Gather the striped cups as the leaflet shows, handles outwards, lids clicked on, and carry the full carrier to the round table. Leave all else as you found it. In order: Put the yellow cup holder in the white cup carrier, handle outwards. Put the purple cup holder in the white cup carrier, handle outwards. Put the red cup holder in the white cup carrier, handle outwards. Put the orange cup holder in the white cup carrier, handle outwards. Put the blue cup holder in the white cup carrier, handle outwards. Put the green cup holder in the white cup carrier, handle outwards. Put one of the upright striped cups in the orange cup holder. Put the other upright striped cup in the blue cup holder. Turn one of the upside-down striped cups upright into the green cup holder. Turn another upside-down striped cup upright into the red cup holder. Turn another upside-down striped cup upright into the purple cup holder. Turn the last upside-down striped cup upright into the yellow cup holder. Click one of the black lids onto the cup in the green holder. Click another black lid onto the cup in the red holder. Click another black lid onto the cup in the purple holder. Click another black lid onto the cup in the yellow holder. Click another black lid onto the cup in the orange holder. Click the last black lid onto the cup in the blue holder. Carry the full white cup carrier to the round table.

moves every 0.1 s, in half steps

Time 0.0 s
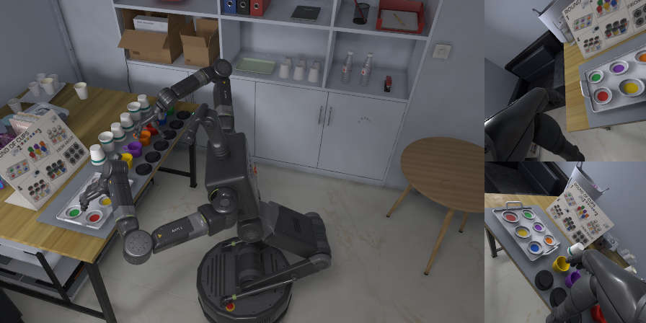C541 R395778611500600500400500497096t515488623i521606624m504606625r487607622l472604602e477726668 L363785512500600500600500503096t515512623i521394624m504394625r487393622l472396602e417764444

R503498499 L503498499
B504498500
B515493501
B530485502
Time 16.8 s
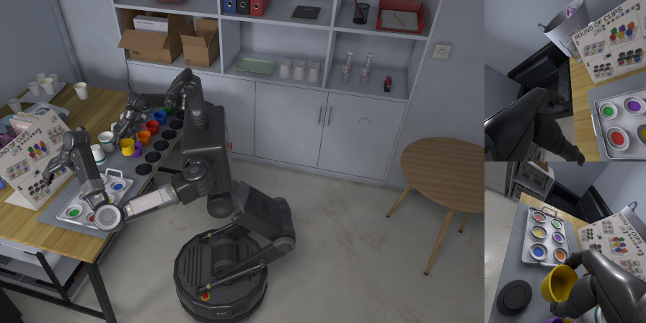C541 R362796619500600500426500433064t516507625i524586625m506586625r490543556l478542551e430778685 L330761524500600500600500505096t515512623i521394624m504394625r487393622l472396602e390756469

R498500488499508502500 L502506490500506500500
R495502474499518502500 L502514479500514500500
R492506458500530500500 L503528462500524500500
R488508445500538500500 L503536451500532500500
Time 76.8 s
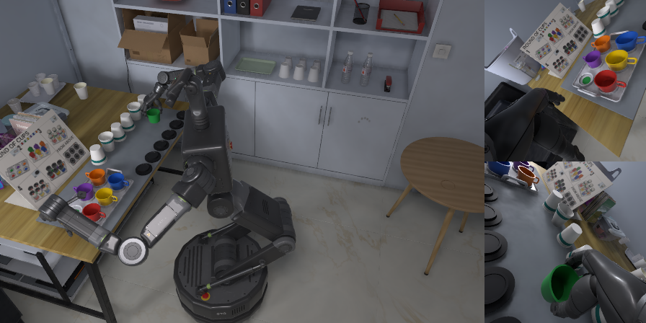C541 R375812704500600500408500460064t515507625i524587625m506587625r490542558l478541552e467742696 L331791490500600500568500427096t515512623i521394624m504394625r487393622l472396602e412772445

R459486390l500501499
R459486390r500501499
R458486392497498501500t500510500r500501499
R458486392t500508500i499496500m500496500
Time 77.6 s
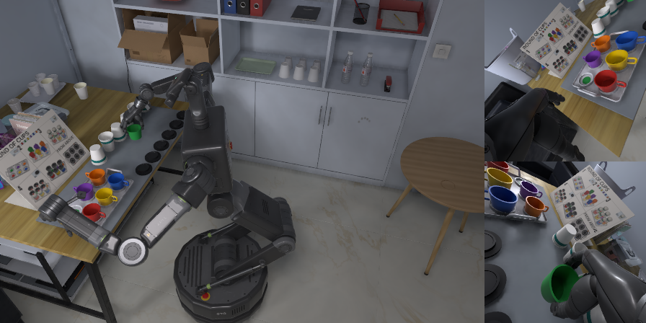C541 R359807663500600500409500458065t515507624i524587625m506587626r490542558l479541552e453745697 L331791490500600500568500427096t515512623i521394624m504394625r487393622l472396602e412772445

R458486392t500508500i499496500m500496499
R459486394t500509500r500501500
R460486393499498502500r500501499l500500499
R460486393m500496500e411520474
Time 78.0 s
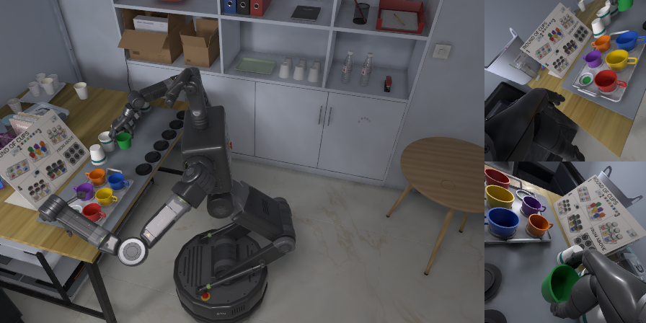C541 R349805639500600500410500457065t515507624i523587625m506587625r490542558l479541553e438750694 L330791490500600500568500427096t515512623i521394624m504394625r487393622l472396602e412772445

R459486390r499500499e405516467
R458486392500498500500
R462490393
R460488393
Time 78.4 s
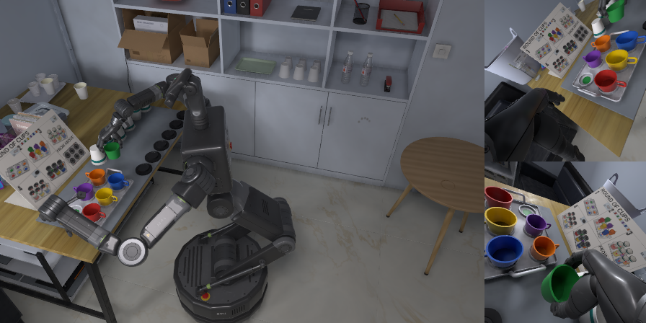C541 R341803617500600500410500456065t515507624i523587625m506587625r489542558l478541552e419754687 L330791490500600500568500427096t515512623i521394624m504394625r487393622l472396602e412772445

R459490394
R460494393499498502500
R460496393e416508426
R460498393
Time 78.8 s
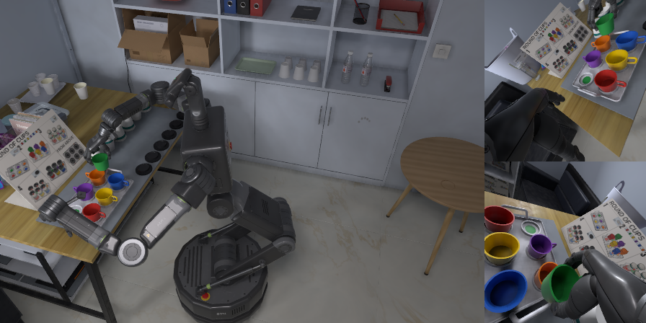C541 R332802595500600500410500456065t515507624i523587625m506587625r489542558l478541552e401757673 L330791490500600500568500427096t515512623i521394624m504394625r487393622l472396602e412772445

R460496393502498501500
R460498393
R460496393499498502500
R461498395e445498402
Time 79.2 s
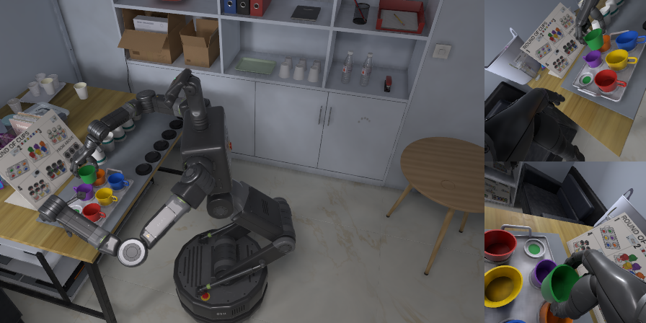C541 R324802574500600500411500455065t515507624i523587625m506587625r489542558l478541552e387758655 L330791490500600500568500427096t515512623i521394624m504394625r487393622l472396602e412772445

R460496393
R460496393
R459498394499498502500
R463508407
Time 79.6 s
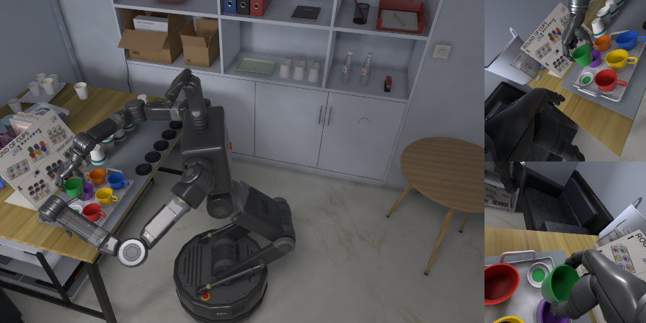C541 R315802551500600500411500454065t515507624i523587625m506587625r489542558l478541552e379758634 L330791490500600500568500427096t515512623i521394624m504394625r487393622l472396602e412772445

R469524422
R481536453
R491536479
R498528499
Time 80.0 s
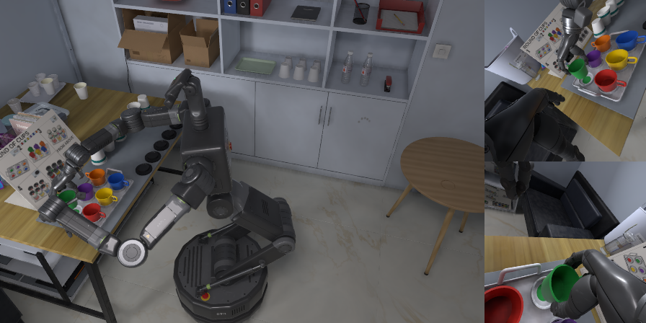C541 R311809542500600500411500454065t515507624i523587625m506587625r489542558l478541552e377761620 L330791490500600501568500427096t515512623i521394624m504394625r487393622l472396602e412772445

hold
hold
R502496501500500500500
hold
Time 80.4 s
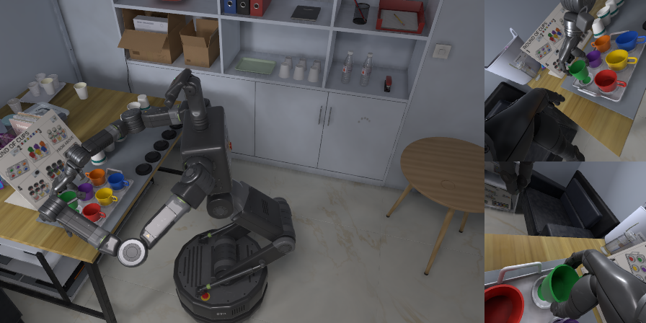C541 R311811543500600500411500454065t515507624i523587625m506587625r489542558l478541552e377762620 L331791490500600501568500427096t515512623i521394624m504394625r487393622l472396602e412772445

hold
hold
R503498503
R503506503e499496497
R504524502502500501500
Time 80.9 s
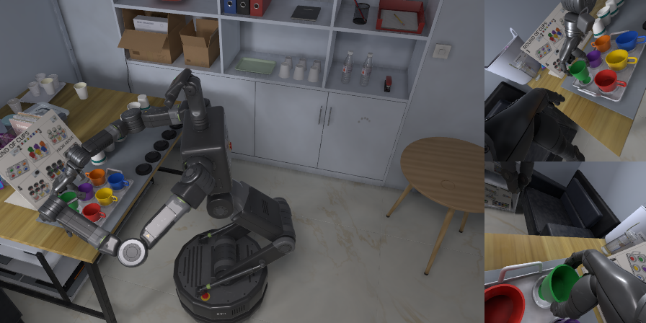C541 R311812542500600500411500454065t515507624i523587625m506587625r489542558l478541552e377762620 L331791490500600501568500427096t515512623i521394624m504394625r487393622l472396602e412772445

R504534502503500503500
R506540502
R503536503
R501532503
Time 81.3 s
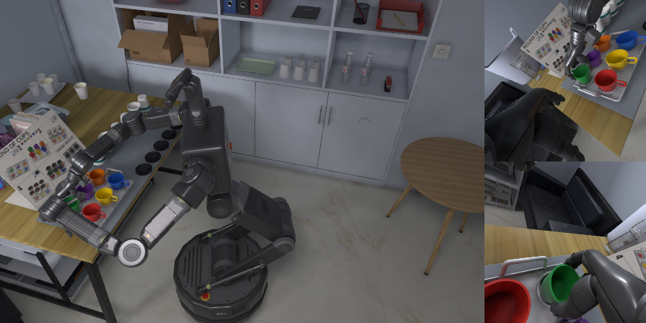C541 R312820543499600501411500454065t515507624i523587625m506587625r489542558l478541552e378765619 L330791490500600501568500427096t515512623i521394624m504394625r487393622l472396602e412772445

R502522501
hold
hold
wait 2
R503498503t501508500
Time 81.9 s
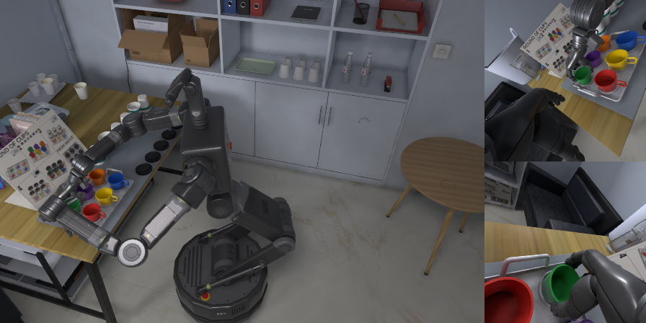C541 R312822542499600501411499454065t515507624i523587625m506587625r489542558l478541552e378767619 L331791490500600501568500427096t515512623i521394624m504394625r487393622l472396602e412772445

R502498505
R502498505
R502496505
hold
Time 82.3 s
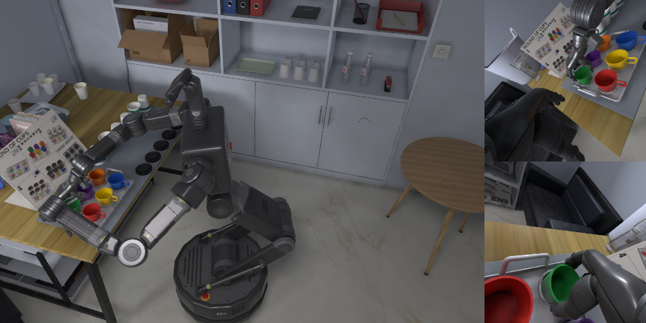C541 R312822543499600501411499454065t516507624i523587625m506587625r489542558l478541552e378767619 L330791490500600501568500427096t515512623i521394624m504394625r487393622l472396602e412772445

hold
hold
Rt500505500i500498500m500498500
Rt500501500i500499500m500499500
Rt500499500i500501500m500501500
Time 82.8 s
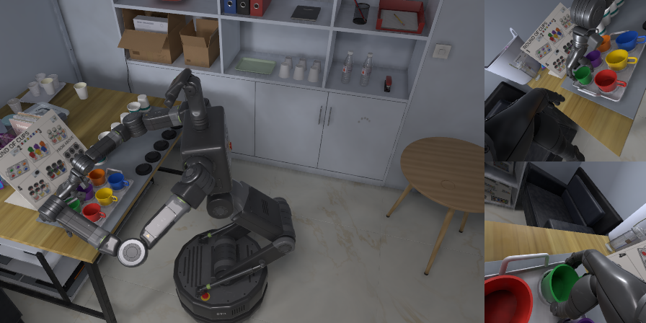C541 R312822543499600501411499454065t516507624i524587625m506587626r489542558l478541552e378767620 L330791490500600501568500427096t515512623i521394624m504394625r487393622l472396602e412772445

Rt500498500i500502500m500502500
Rt500498500i500502500m500502500
Rt500497500i500503500m500503500
Rt500492500i500507500m500507500r500500502l500500502
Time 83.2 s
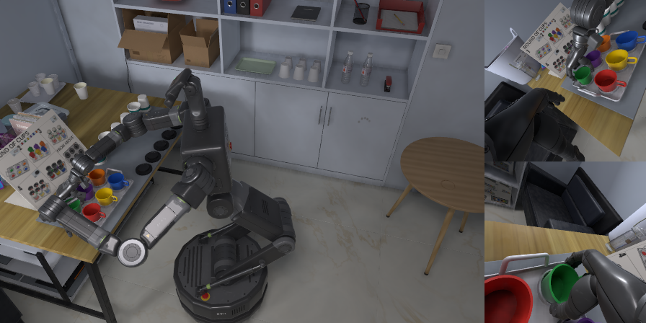C541 R312822543499600501411499454071t515504624i524590625m506590626r489542558l478541552e378767620 L331791490500600501568500427096t515512623i521394624m504394625r487393622l472396602e412772445

Rt500490500i500510500m500510500r500500504l500500503
R502498501l500499503
Ri500503500r500500503l500500503
Rl501498503
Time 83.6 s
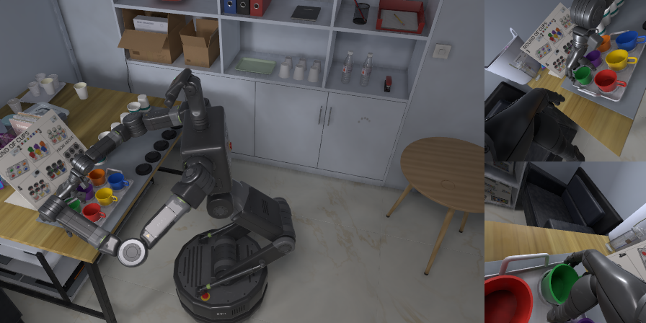C541 R312822543499600501411499454090t515494624i524600625m506599626r490542561l478540556e378767619 L331791490500600501568500427096t515512623i521394624m504394625r487393622l472396602e412772445

Rr500500502l501499503
R503490503r500500502
R503474503
R502454512r500499501l500500501
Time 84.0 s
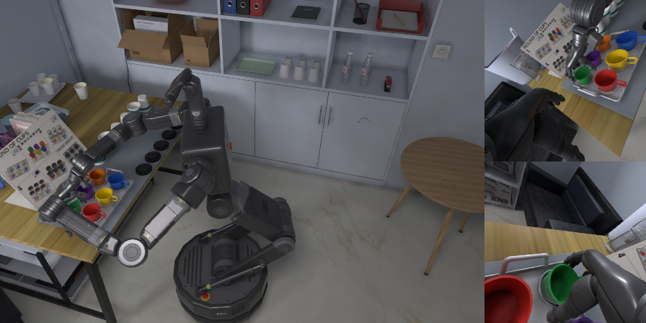C541 R312820543499600501411500454091t515494624i524600625m506600626r490542564l478539559e378766620 L330791490500600501568500427096t515512623i521394624m504394625r487393622l472396602e412772445

R504440532
R506442563500502500500r500499501e500470558
R509456593500504500500l501500500e509476584
R511474610501506498500r500499501e518486592
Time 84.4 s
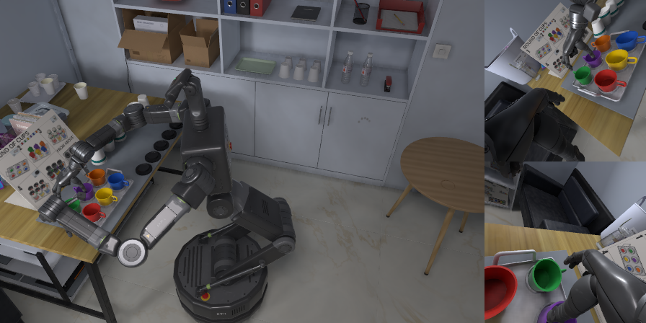C541 R313810554498600502411499455091t515494624i524600625m506600626r490541565l478539559e379761631 L331791490500600501568500427096t515512623i521394624m504394625r487393622l472396602e412772445

R512484618501506498500e527494596
R511484619e533494594
R513486620498504499500e540494592
R512486618498506499500e543492585
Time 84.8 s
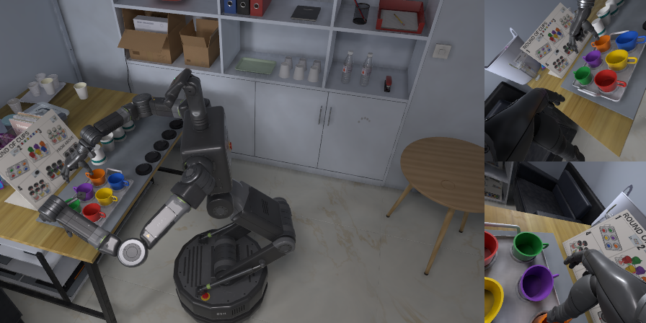C541 R314807575499600502410499457091t515494624i524600625m506600626r490540566l479539559e385759651 L331791490500600501568500427096t515512623i521394624m504394625r487393622l472396602e412772445

R511486619501506498500e545490579
R511488619501504498500e547490574
R510486617498504499500
R512488618498506499500
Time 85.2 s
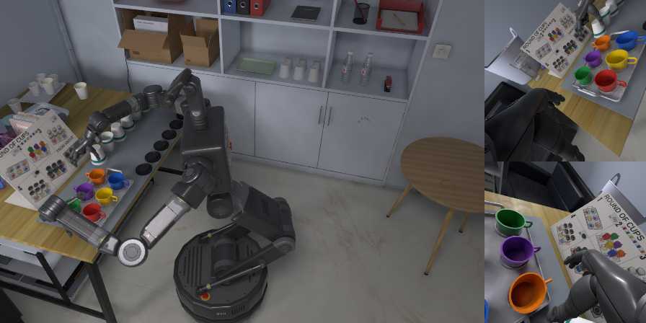C541 R316805599499600501408500461091t515494624i524600625m506600626r490540566l479539559e396757667 L331791490500600501568500427096t515512623i521394624m504394625r487393622l472396602e412772445

R512492618501506498500
R511492619501506498500
R511494619
R511494619500504500500e553486544
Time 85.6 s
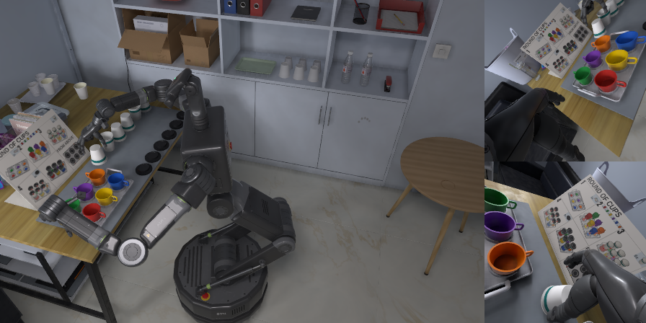C541 R319803626500600501406500465091t515494624i524600625m506600626r490540566l479539559e407756678 L331791490500600501568500427096t515512623i521394624m504394625r487393622l472396602e412772445

R512494618500506500500
R512494611500506500500
R511496600
R508496581500504500500
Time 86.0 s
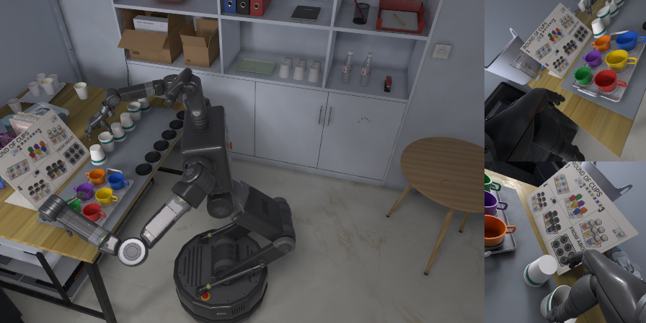C541 R321803649500600500405500468091t515494624i524600625m506600626r490540566l479539559e416754685 L331791490500600500568500427096t515512623i521394624m504394625r487393622l472396602e412772445

R505496561
R505496539
hold
R503498503
